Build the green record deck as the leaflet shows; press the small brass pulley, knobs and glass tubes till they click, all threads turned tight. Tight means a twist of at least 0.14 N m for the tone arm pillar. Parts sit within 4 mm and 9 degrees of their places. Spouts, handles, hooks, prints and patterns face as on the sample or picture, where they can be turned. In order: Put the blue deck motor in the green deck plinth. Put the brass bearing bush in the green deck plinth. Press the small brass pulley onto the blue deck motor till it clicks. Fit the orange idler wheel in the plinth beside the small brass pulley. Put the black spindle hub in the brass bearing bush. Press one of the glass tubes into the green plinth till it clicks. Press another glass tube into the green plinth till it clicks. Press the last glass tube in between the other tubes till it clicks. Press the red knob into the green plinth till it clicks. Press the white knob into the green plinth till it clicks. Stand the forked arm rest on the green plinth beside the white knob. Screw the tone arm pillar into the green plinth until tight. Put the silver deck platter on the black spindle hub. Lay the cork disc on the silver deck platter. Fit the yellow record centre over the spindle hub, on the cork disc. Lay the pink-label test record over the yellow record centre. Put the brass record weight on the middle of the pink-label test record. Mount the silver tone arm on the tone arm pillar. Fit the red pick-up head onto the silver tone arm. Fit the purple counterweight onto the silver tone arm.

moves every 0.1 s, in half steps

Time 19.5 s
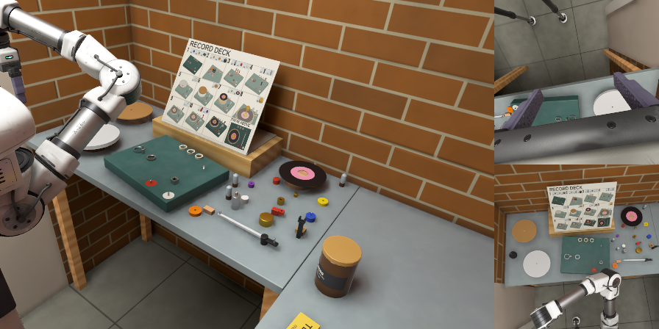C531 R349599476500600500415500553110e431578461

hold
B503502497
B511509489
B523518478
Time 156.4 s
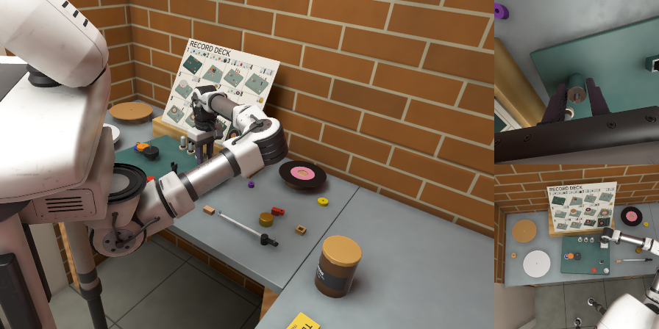C531 R476659510500600500437500422031e519595430

R500500500500394500500
R500500500500388500500e513536503
R500502500500388500500
R498500501500386500500
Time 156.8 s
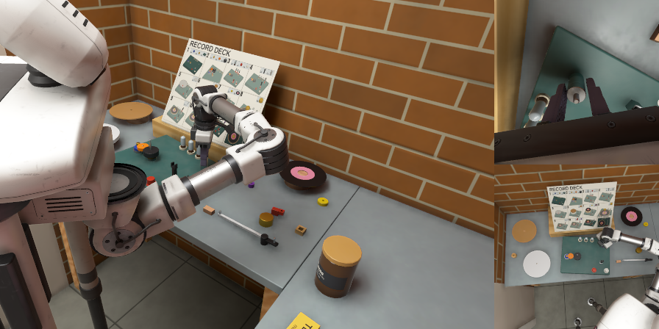C531 R476660510499600500507500400031e521601431

R498500501502386499500
R498500501501386502500
R502500499500388500500
R500500500500388500500
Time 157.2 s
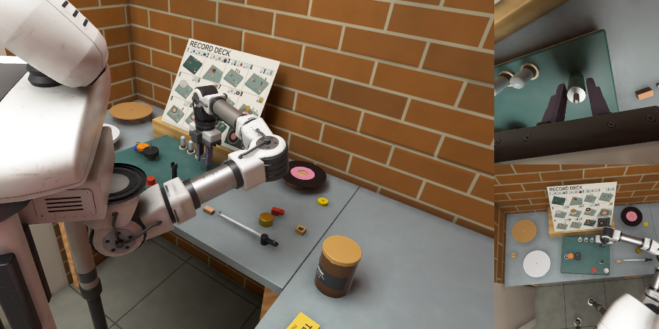C531 R476660510499600500576501435031e522606432

R500500500502386499500e505528503
R500500500502386499500
R500500500500386500500
R500500500500386500500
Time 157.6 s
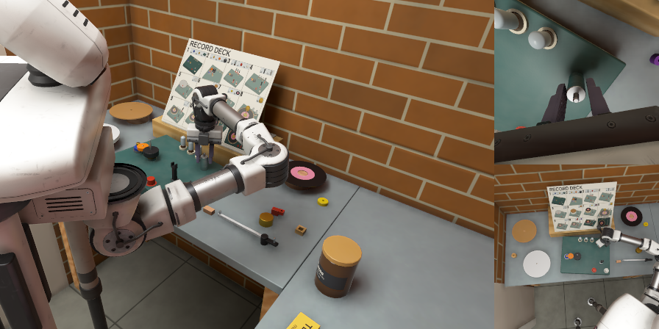C531 R476659510499600500600501509031e523611432

R500500500500386500500
R500500500500388500500
R500500500500388500500
R500500500502386499500e501522504
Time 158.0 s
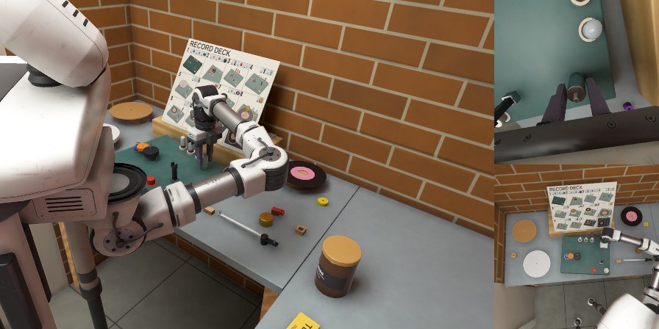C531 R476659510499600500563501577031e523614433

R500500500502386499500
R498502501500386500500
R500500500500388500500
R500500500500388500500e500490497
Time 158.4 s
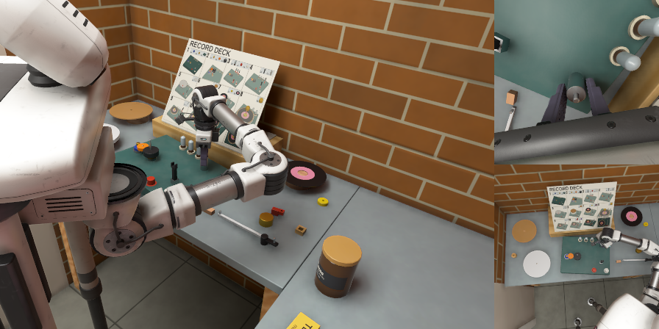C531 R476659510499600500489500599031e523617434

R500500500500386500500
R500500500500386500500
R500500500500386500500
R500500500502386499500
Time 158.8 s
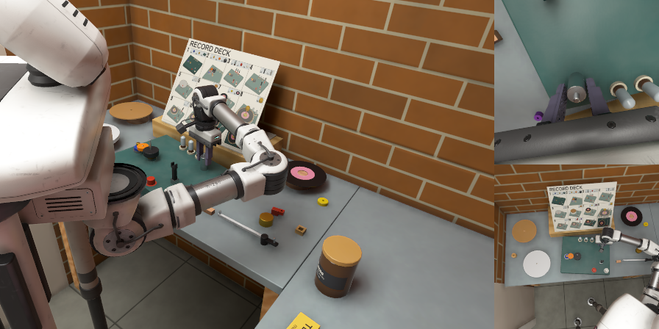C531 R476659510499600500421499562031e523617434

R500500500502386499500
R499500498500390500500
R500500500500424500500
R500500500500464500500
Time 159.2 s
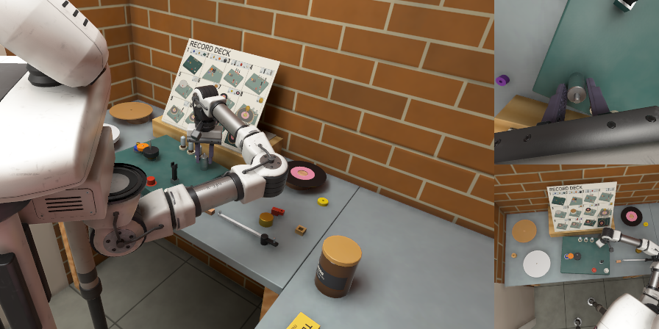C531 R476659510499600500400499496031e523619434

hold
R500500500500500500489
hold
hold
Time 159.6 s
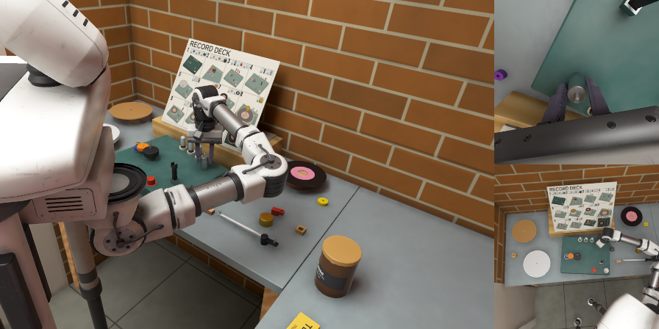C531 R476659510499600500400499492031e523619434

hold
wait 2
R500500500500502500493
R500500500500536500504e499482498
R500500500500578500500e500458490
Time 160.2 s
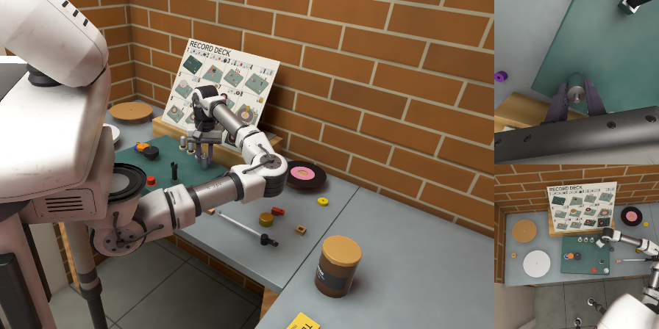C531 R476659510499600500400499500025e523618434

R500500500500606500500
R500500500498612501500
R500500500498614501500
R500500500498614501500
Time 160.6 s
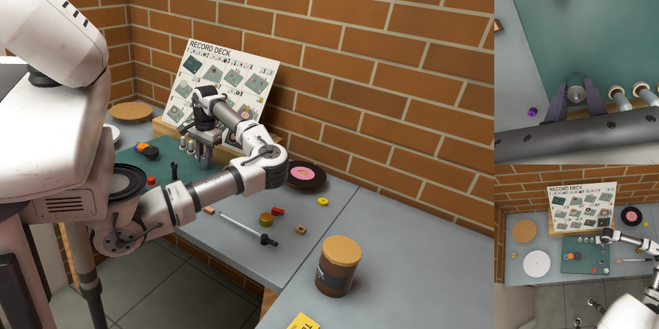C531 R476659510500600500426500568026e523611433

R499500498500616503500
R500500500501618502500
R501500502500618500500
R503500500501618502500
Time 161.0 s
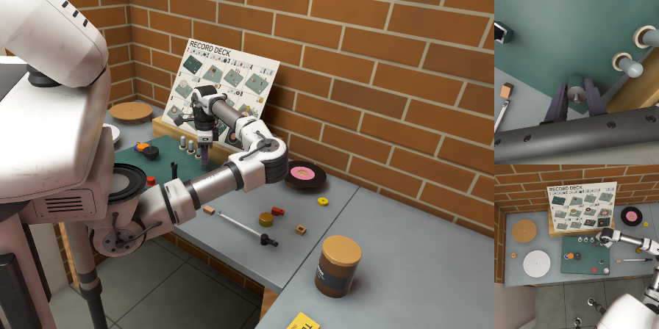C531 R476660510500600500496500600026e522607432

R500500500501618502500e499488496
R500500500500618500500
R500500500500618500500
R502500499500618500500
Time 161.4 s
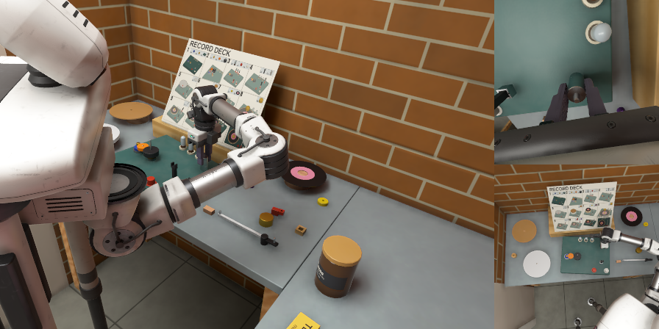C531 R476660510499600500569500573026e521603431

R501500502500618500500
R502500499500618500500
R500500500498618501500
R501500502498616501500e496486498
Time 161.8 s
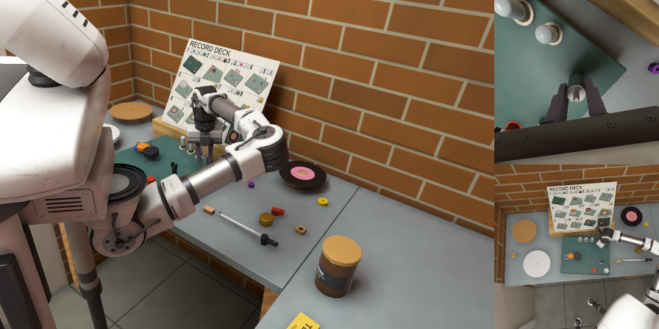C531 R476660510499600500600501502026e520598430

R501500504500616500500e500500500
R501502502498618501500e504514502
R501502502498618501500
R500502500500618503500e500498500
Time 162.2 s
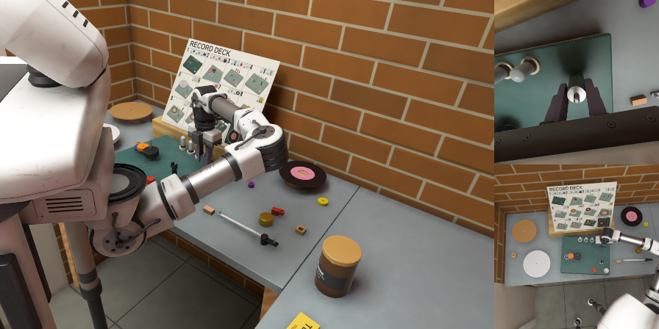C531 R476660510500600500572500430026e520598431

R500500500501618502500e503506500
R501500502500618500500
R500502500501618502500e499496498
R503502500501618502500e503506497
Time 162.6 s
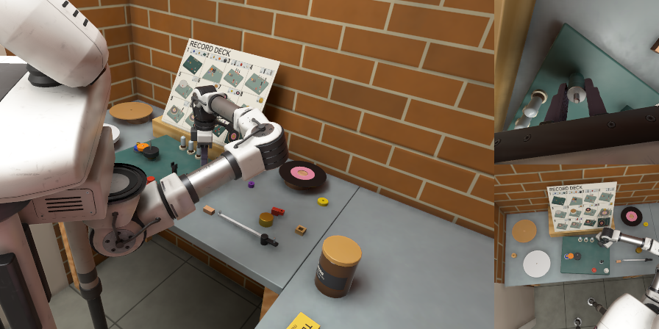C531 R476660510499600500501500400026e520597430

R503502500500618500500
R504502499500614500500
R503500500500582500500
R498500501500540500500
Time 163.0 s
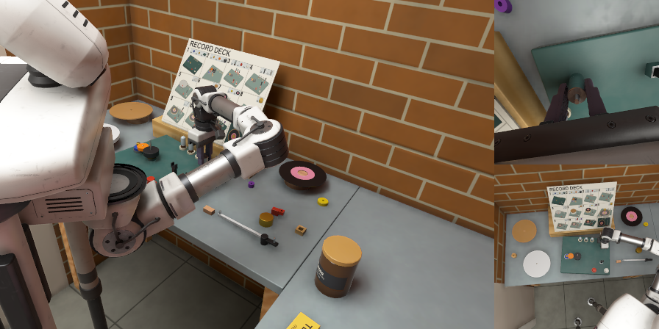C531 R476660510500600500435500424026e519595430

hold
hold
R501500502501504502510
R501500502501504502507
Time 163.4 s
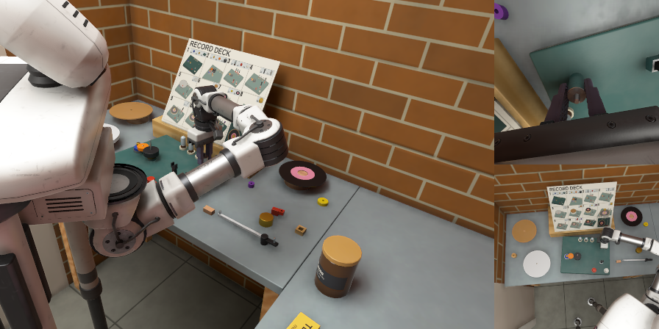C531 R476660510499600500432500427025e519595430

hold
R498500501500502500500
hold
hold
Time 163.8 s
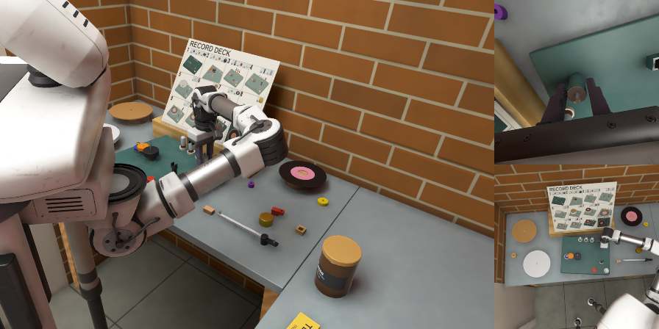C531 R476660510499600500431500427032e519595430

hold
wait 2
R500484500
R500466500
R500444500
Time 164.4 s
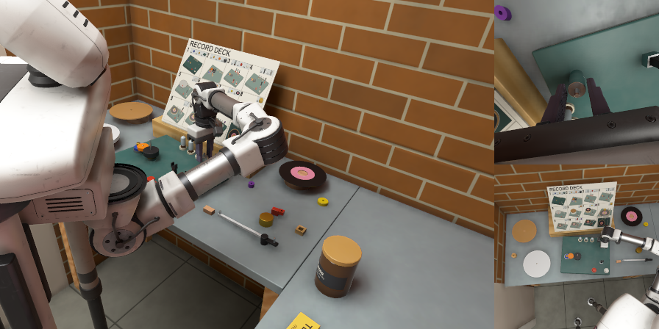C531 R476655510499600500431500428032e518593430

R500434500500500500490
R500440500e493482495
R500454500
R500476500
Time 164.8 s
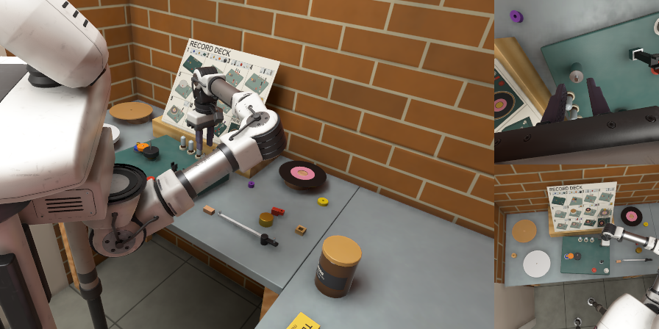C531 R476644510499600500431500428028e517589429

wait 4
R500500500
hold
hold
hold
R498502501501498502500
R495504504504496505500
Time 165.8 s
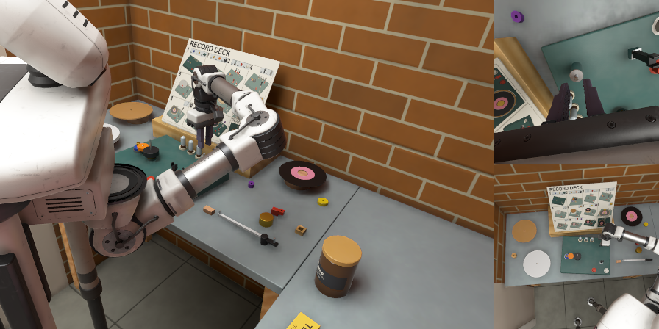C531 R476644510499600500431500427022e517589428

R493506508506494511500e507502492
R490506510509492514500e507500487
R487508513513490516500e510502484
R481508515515486519500e513510482
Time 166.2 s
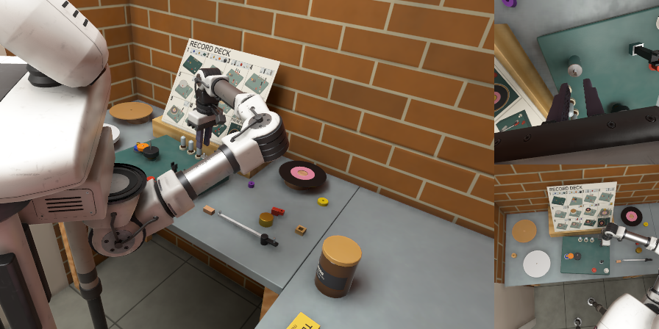C531 R474645512490599506436498424022e518590426

R479506519520484522500e515510477
R480504524524484524500e517512473
R480500526530484527500e519512469
R480494529534484529500e521514465
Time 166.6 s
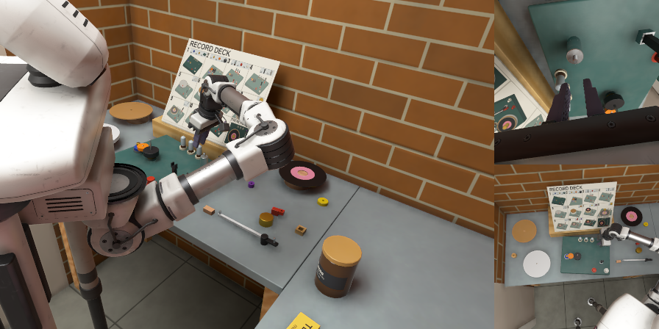C531 R470646517473594520445502417022e521592421

R482486532538486528500e521516462
R485476535544488526500e521518460
R493468539549490525500e520516455
R503458539553494524500e521518452
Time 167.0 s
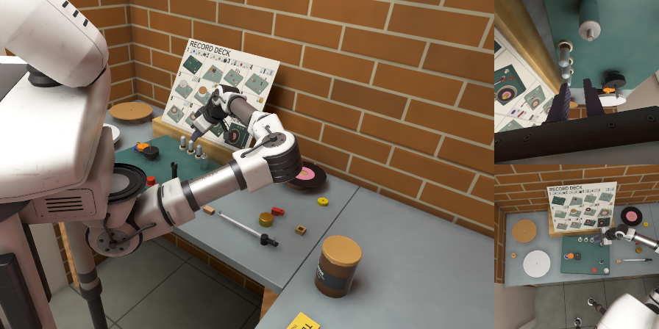C531 R467642524454578543451518415022e525595413

R516448539559498522500e521520447
R530440537563504518500e520522445
R549434535564512512500e518522442
R565428530564520510500e516524441
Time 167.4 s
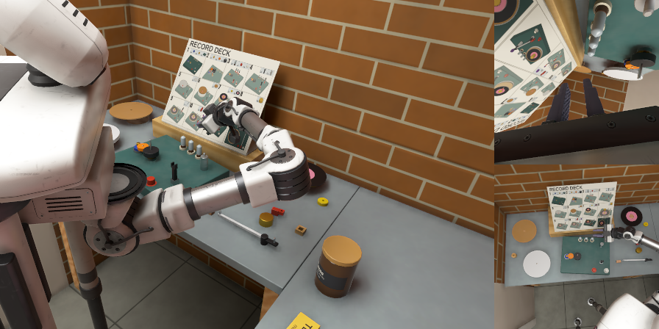C531 R472630531448547571445545430022e529599403

R584424522565528504500e515526436
R604424511564538500500e512526436
R621426497560546495500e508524434
R637432482555552492500e506522434
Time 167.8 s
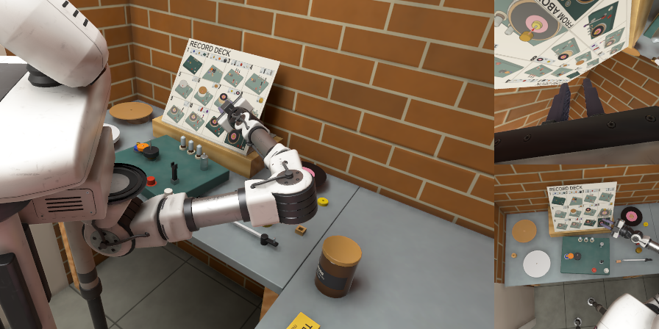C531 R493615534468510594433568470022e531603390

R650440466547560488500e504524435
R659450446540566486500e501526435
R664462426533572484500e498526434
R663474409525576483500e495524437
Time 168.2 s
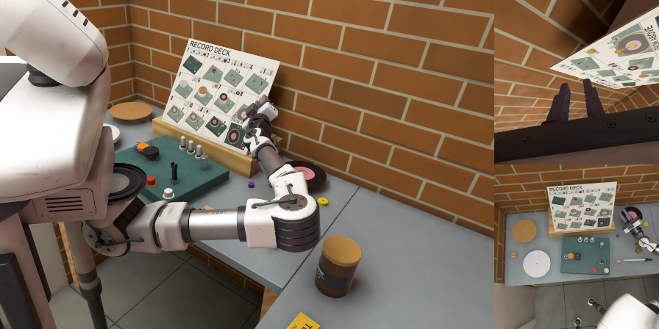C531 R524605523512483598439577521022e531608376

R659488395516578485500e492520439
R655502377506580485500e489520439
R653518358497582487500e487518439
R643530343487584490500e484514439
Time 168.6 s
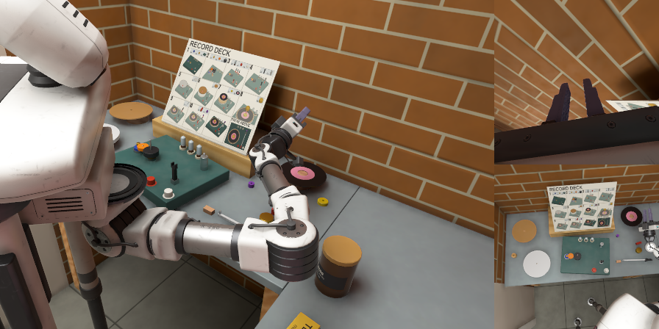C531 R556605499559474577469580551022e529612364

R630540333479584494500e482512443
R609546327473580496500e479508445
R588550326470576501500e479508448
R566548331468572505500e479508452
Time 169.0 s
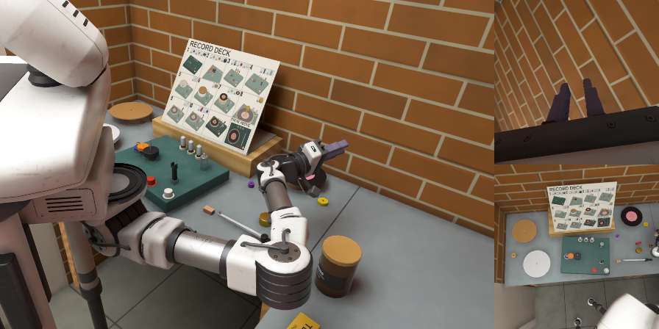C531 R579614464591482538500589545022e524614351

R548546340468566508500e480504459
R531544351468558508500e480504462
R517540362470552511500e481506467
R508534376472548513500e483502473
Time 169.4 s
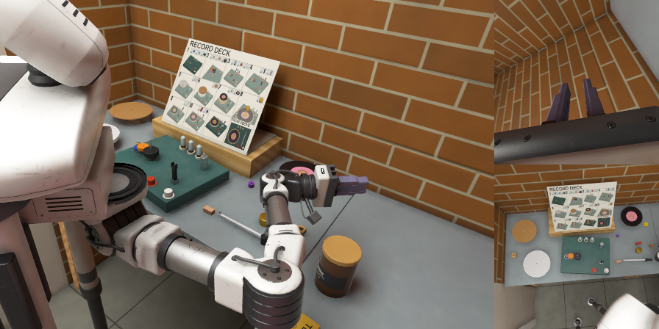C531 R586623433600492500508597521022e520615343

R500530395474540513500e485504479
R495524411479534512500e488504482
R492520429485526510500e489504483
R493514447488522507500e493498488
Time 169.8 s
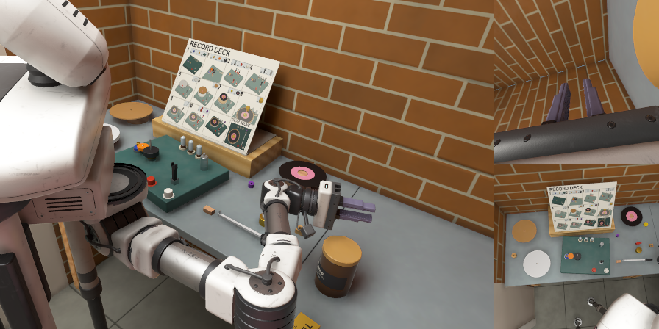C531 R585628413597499477503600505022e517616338

R494510464491514505500e495500494
R498506478495508504500e496500495
R499502493498504501500e500504497
Re503500503
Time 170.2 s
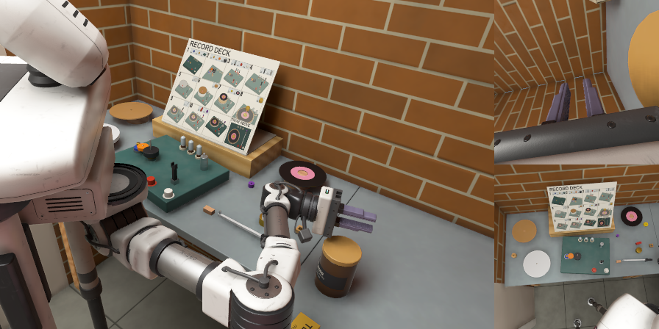C531 R584630408595500470500600500022e516616337

hold
R500500500
hold
B498500504
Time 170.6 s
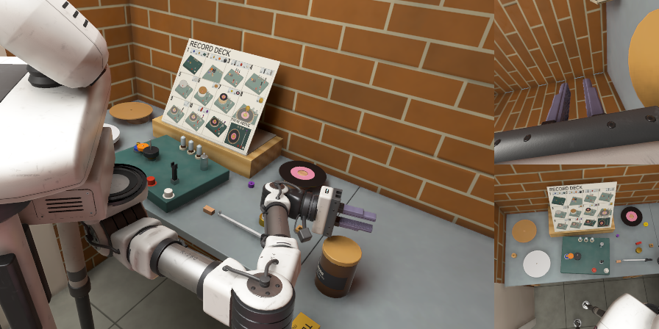C531 R584630408595500470500600500022e516616337

B496501511
B493502520
B490503528
B486503535
